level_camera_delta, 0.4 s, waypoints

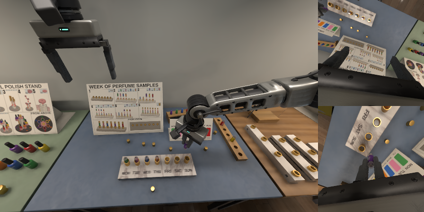R 121 422 250, 0 100 0, -74 0 67, 15. L -191 126 281, 0 100 0, -99 0 -16, 110. Base. Camera 549, 0 64 77, 100 0 0

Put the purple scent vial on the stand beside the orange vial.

R416504463500500500485 L500500500 B500500500
